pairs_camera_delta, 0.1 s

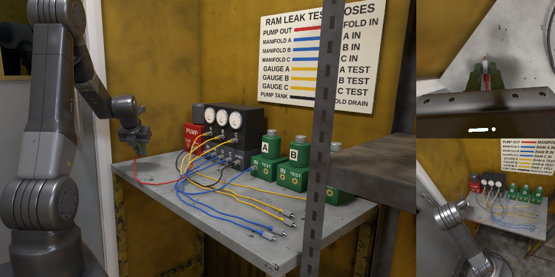R -261 51 1191, 7 70 71, 98 7 -17, 15. Base. Camera 376, 0 -97 -23

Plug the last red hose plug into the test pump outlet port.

position x=+29 y=-21 z=+30 rotation rx=+0.4 ry=+8.4 rz=+3.4 grip=-15 | base forward=+0 left=+0 turn_left=+0.0
